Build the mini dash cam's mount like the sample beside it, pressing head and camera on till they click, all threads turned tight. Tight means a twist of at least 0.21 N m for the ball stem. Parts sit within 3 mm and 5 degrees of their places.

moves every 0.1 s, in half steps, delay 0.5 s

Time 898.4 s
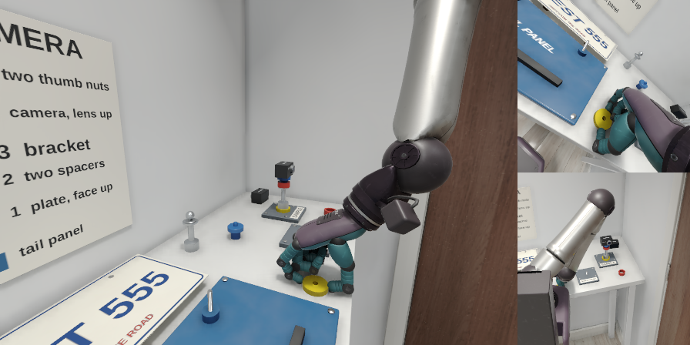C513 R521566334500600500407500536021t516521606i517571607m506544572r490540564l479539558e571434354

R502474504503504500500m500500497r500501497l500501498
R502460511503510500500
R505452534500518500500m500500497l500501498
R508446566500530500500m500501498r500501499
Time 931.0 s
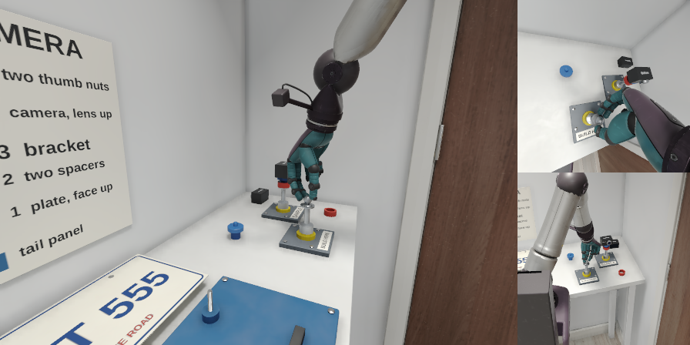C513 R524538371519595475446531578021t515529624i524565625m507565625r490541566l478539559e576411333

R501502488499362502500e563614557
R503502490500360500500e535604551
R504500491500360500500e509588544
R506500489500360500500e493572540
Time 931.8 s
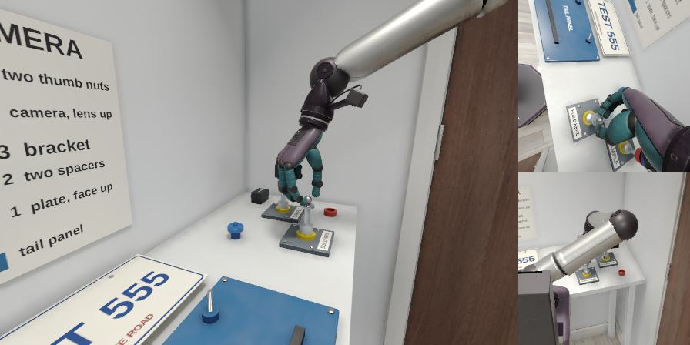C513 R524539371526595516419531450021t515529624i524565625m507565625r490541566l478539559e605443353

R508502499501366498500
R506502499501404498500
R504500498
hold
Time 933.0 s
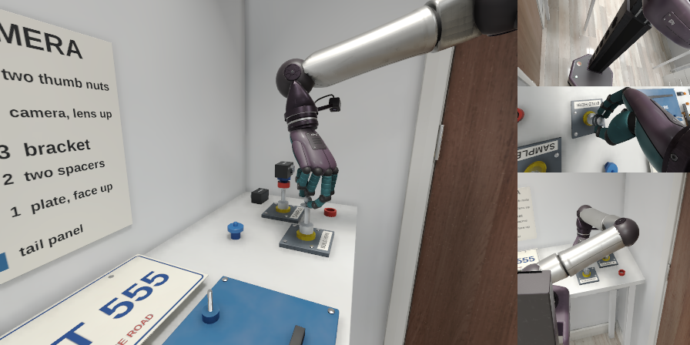C513 R525540370484595527547531418019t515530624i524564625m507564625r490541566l478539559e597453360

R501500498500514500500t501509498i499498499m499498498e504508501
R498500499500530500500t501516496i499495498m499495497r500500497l500500497
R498498496500562500500t502518494i498493497m500492497l501500497
R496498495500594500500i499493497m500493497r500500497e522494491
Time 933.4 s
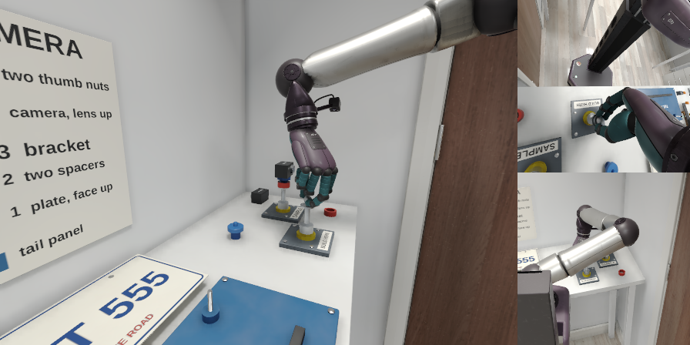C513 R525539370485595527547531417012t515532624i524559626m507559626r490541566l478539559e597453360

R494498495500620500500i498492497m500493497r500500497l501501498
R492498497499634502500l501501498
R493498500499640502500r500500497l500500498e531466475
R493498500499640502500r500500497l500500498
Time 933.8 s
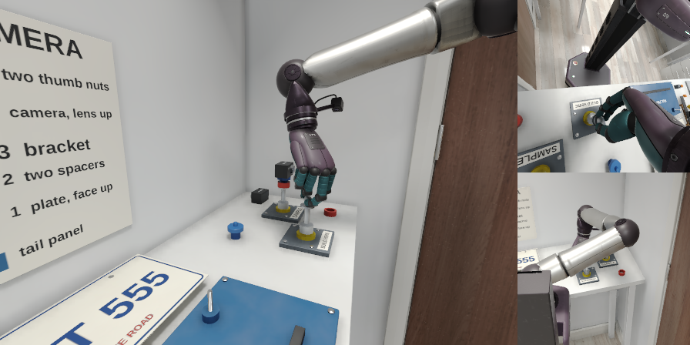C513 R525540370489595529533531411009t514535624i524558625m506558625r490541563l479539557e598453360

R493498502500640500500e522446467
R495498504502640501500r500501498l500501498
R495498506502640501500
R497498508500640503500
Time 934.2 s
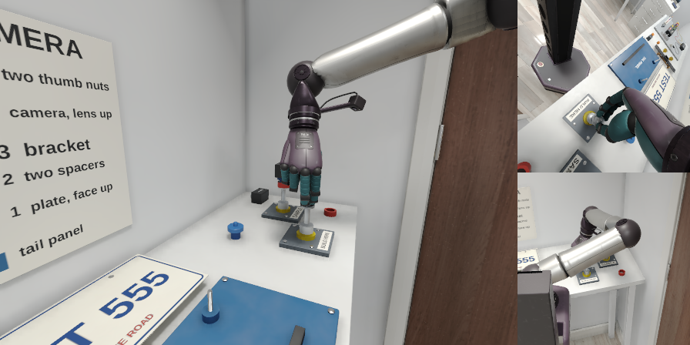C513 R524540370512595529465531412008t514535624i523558625m506558625r490541560l479540554e603449357

R498496509500636503500r499501499l500501499e445396447
R501496508500632503500e420392440
R501494508502628501500
R503494510500626500500r500501499
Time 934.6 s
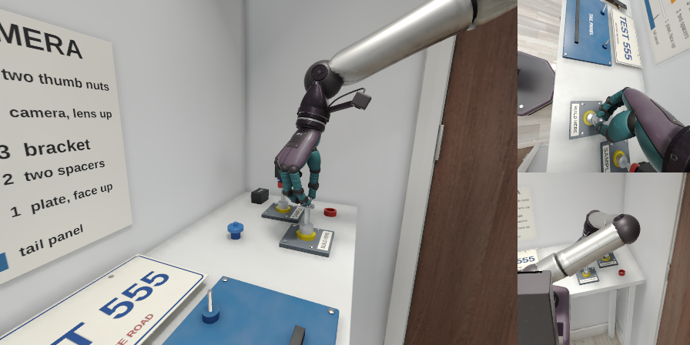C513 R524540370528595515416532456008t514535624i523558625m506558625r491541558l479541552e605442353

R504494508500624500500e364418429
R505494506502622501500e364436429
R506494505502624501500
R508496503503628500500
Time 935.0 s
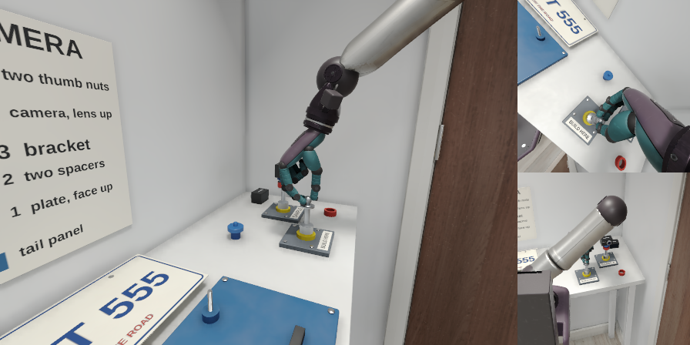C513 R524540371529595488412531536008t514535624i523558625m506558625r490542557l478542551e592421342

R509498502501634498500
R510498500501638498500e400494453
R511498496501640498500e421504466
R512500494501642498500e435510477
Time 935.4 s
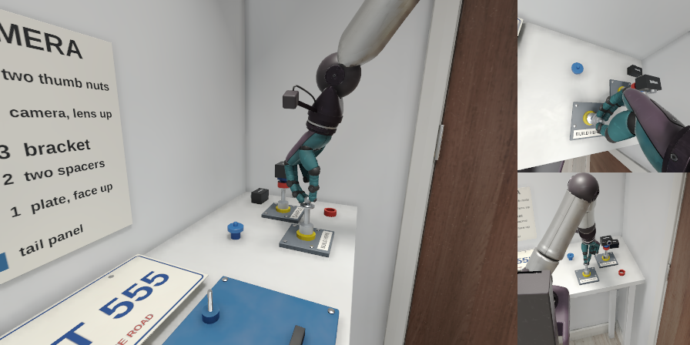C513 R524539371514595472457532585008t514535624i523558625m506558625r490543556l478542551e569409330

R509500492501642498500e444514488
R508500489498636499500
R506500489498610499500t505516495m500492497
R504500491498582499500
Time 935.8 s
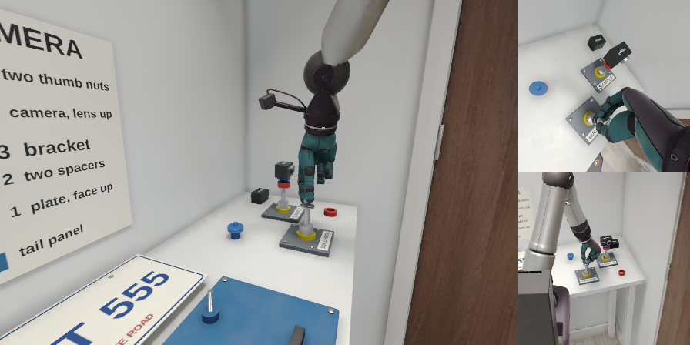C513 R525539371490595470529531590008t514535624i523558625m506559625r490543556l478542551e552407322

R503500492498560499500
R502502494500550500500
R502502494500546500500
R502500494500550500500
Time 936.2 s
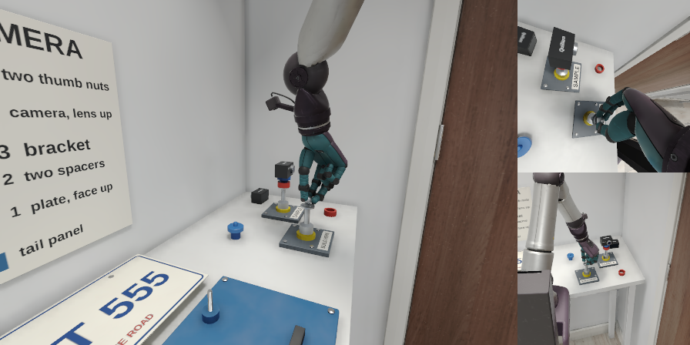C513 R525539371472595486584531544008t515535624i523558625m506559625r490543556l478542551e544409320

R500500493499576502500
R500500490499606502500e487518518
R500502490499628502500t501515494i498490496m499492496e489520522
R499502492498630499500e484520518
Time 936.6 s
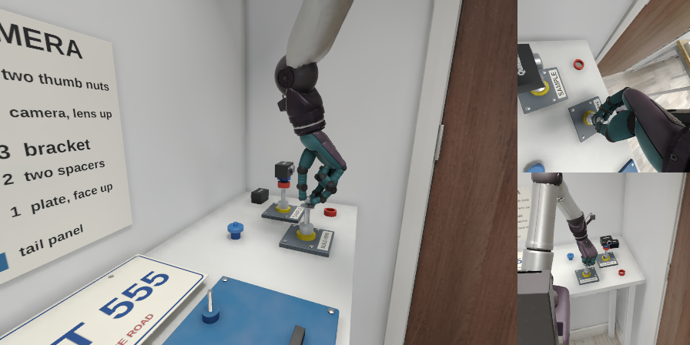C513 R525539370469595496594531514008t516535624i524559625m507558625r490543556l478542551e541410320

R499502494498594499500
Rt502517494i499492497m499494497
R500500497499518502500
hold
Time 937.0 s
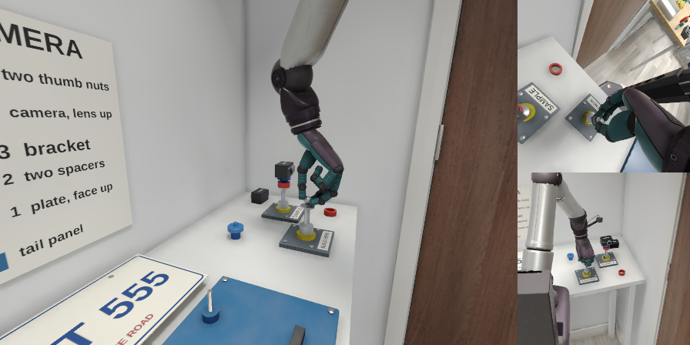C513 R525540370471595512588531464008t516535624i524558625m507558625r490543556l478542551e539413322

hold
hold
R501498498500500500500
hold
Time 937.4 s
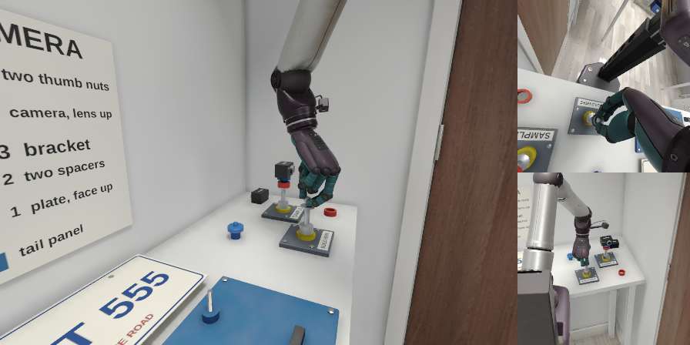C513 R525540370479595522566531431008t515535624i524557625m506557624r490543556l478542551e537415324

hold
hold
R503500500500482500500t501510497i498495498m500497499
R503498500502462501500t500502500i500499500m500499500
R504498501502426501500t500498500i500502500m500502500
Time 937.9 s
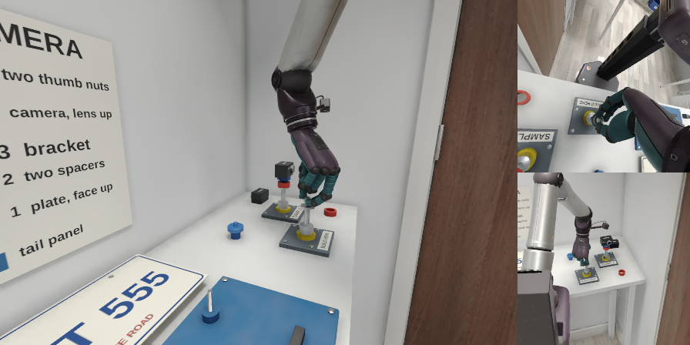C513 R525540370479595522565531430007t515535624i524557625m505557624r490543556l478542551e537415324

R505498504502396501500t500497500i500503500m500504500
R504498505500372500500t499496500i500504500m500505500
R502496507501364498500m500503500e522480484
R501496506501360498500m500502500r500499502l500499501
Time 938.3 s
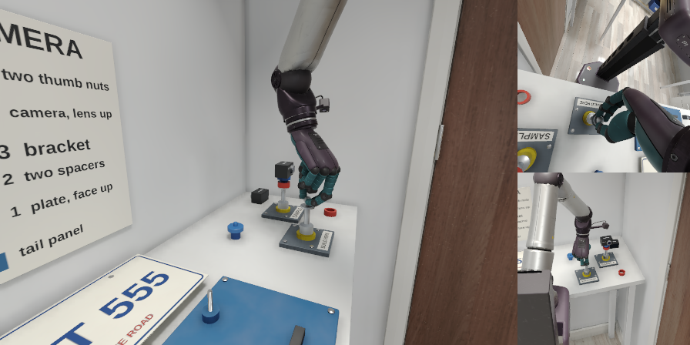C513 R525540370477595521569531435008t515534624i524558625m505557624r490543556l478542551e537414323

R501496506501360498500t500499500i500501500m500502501r500500504l501498503
R498498506500360500500i499501500m501502501r500499503l501498505
R496498505500360500500i499501500m501502501r500498506l500499503
R496498505500360500500r500499505l500500502e550484507
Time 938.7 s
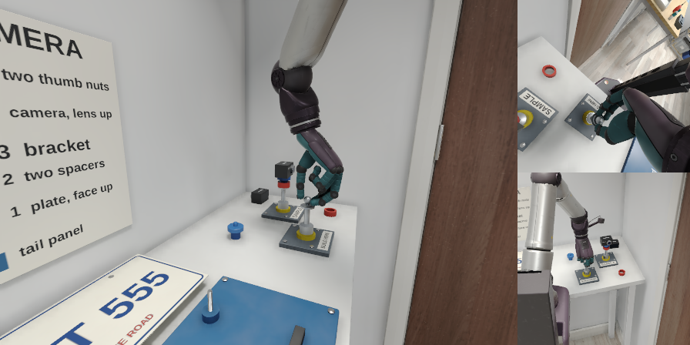C513 R525539370469595503595531491017t515530624i525563625m505561624r490543556l478542551e539412321

R496496505502360501500i500501500m500501500l500500502
R495496504502362501500r500500502
R495496504502364501500r500500502l500500502
R493496502502368501500
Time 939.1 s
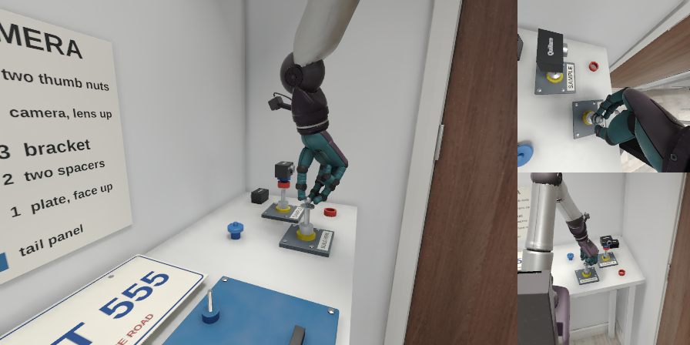C513 R525539371477595479571531563019t515529624i524564625m506564625r490541561l479540555e545408319

R494496501502372501500r500500501l500500502e622518561
R496496499502376501500
R497496498502378501500l501500501
R497496498500380500500
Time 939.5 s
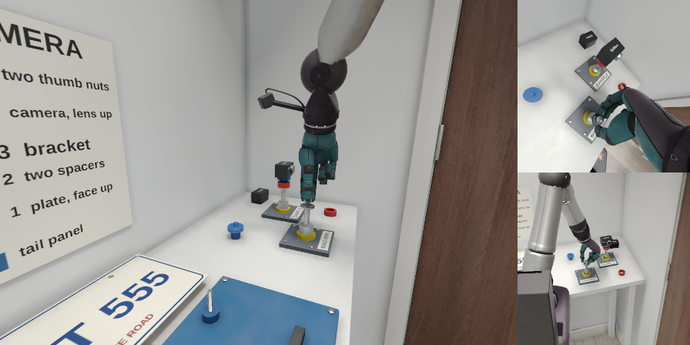C513 R524539371499595468504532595020t515529624i524565625m506564625r490541565l478540557e556407323

R496496495499378502500
R498498493499374502500e633604569
R500500490500370503500
R501500488500366503500
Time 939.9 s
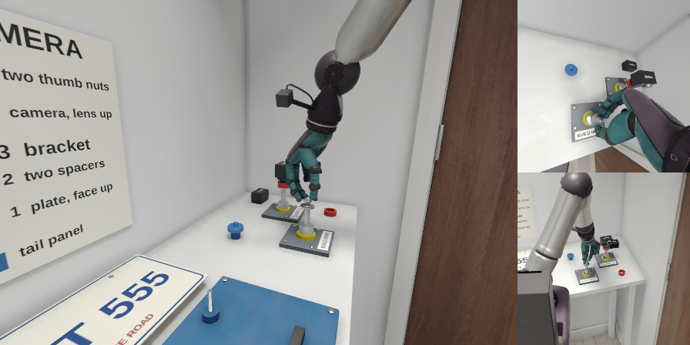C513 R524539371520595476439531573020t515529624i524565625m506564625r490541566l478540559e576411333

R504502488500362503500
R503502490500360500500e533602552
R504502491500360500500e510590547
R504502491500360500500e492574541
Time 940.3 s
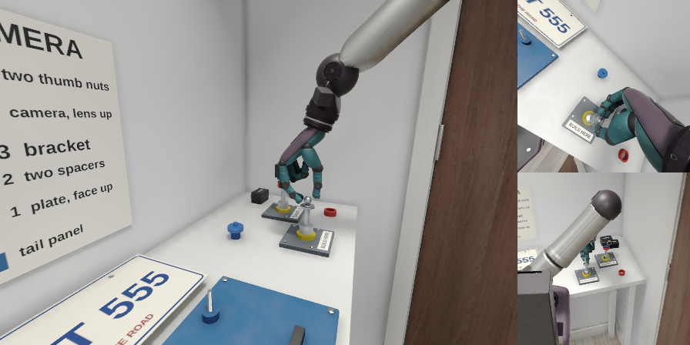C513 R524539371531595495406532514020t515529624i524565625m506564625r490541566l479540559e598426345

R506502492500360500500e479558534
R508500493500360500500e473548530
R509500494500360500500
R510502497500360500500
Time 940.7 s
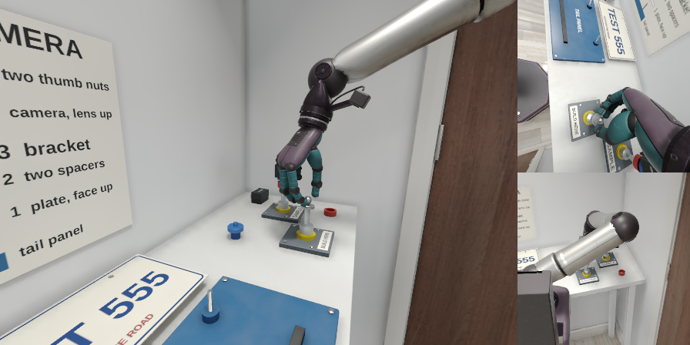C513 R524539370526595516419531450020t515529624i524565625m506564625r490541566l479540559e605439351

R508502499501366498500e468516516
R506502499500404497500
hold
hold
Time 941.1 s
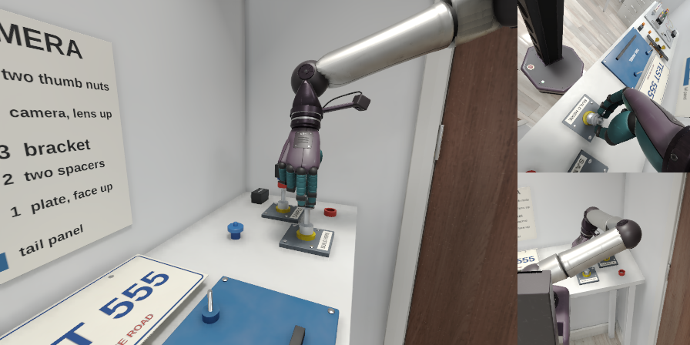C513 R525539370503595531490531406020t515529624i524565625m506564625r490541566l479540559e602452358

R501498498500496500500
hold
hold
hold
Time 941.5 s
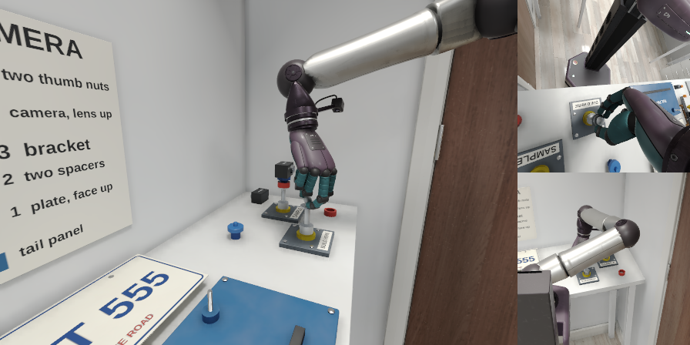C513 R525540370485595527544531416020t515529624i524565625m506565625r490541566l479540559e598454360

Rt500505500i500495500m500495500
R501500498500502500500
Rt500505500i500495500m500495500
Rt500499500i500495500m500495500
R502498497500502500500t500499500i500495500m500498500
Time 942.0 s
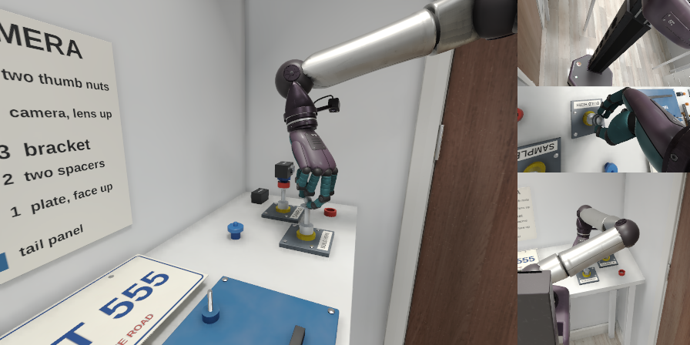C513 R525540370485595527548531418020t515529624i524565625m506564625r490541566l479540559e598454361

R502498497500504500500t500504499i500499499m500499499
R500498497502514501500t501512497i499498499m500497498r500500498l500500499
R500498497502530501500t502517495i498495498m500494497r500500497l500500497
R498498496500564500500m500493497r500500497
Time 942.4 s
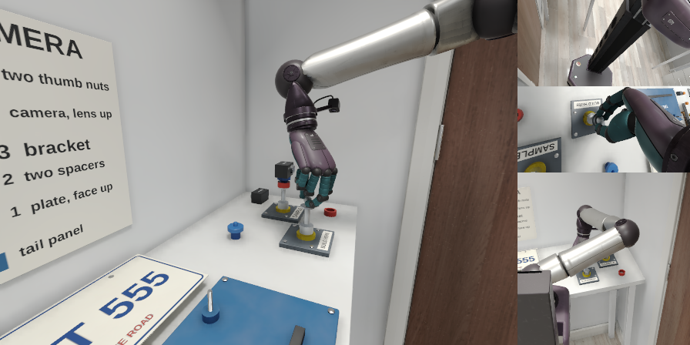C513 R525540370485595527547531417012t515532625i524559626m506559626r490541566l479540559e598454361

R496498495500596500500i499493497r500500497l501500498e520492490
R494498495500622500500t503516495m499492497r500500497l501501498
R492498497500634500500t503518494i499493497r500500497l501501498e534480481
R493498500499640502500t504518494m499492496r500500497l500500498e532468477
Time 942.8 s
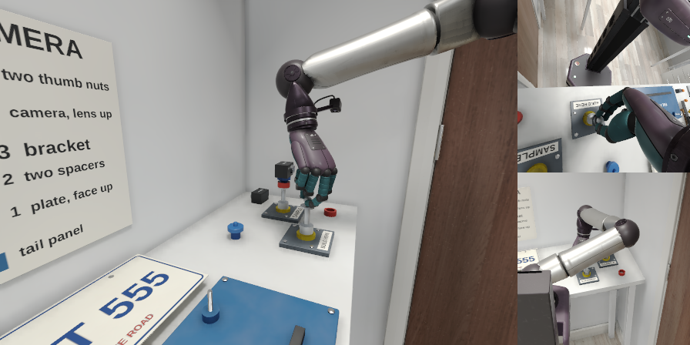C513 R525540370486595528543531415010t515534624i524558625m506559625r490541565l479540559e598454360

R492500501499642502500r500500497l500500498
R493500502499642502500l500500498e521442466
R495498504502642501500
R496498505502640501500r500501498l500501498e491416456
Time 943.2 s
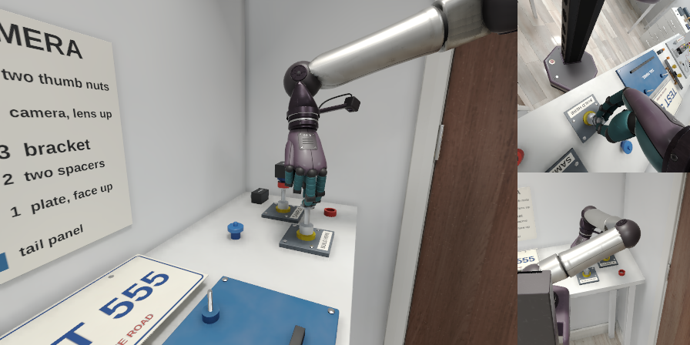C513 R525540370506595531483531407008t514534624i524557625m506558625r490541561l479541555e602451358

R498498506502638501500
R500496507500636503500
R501496508500632503500r499501499
R501496508502626501500
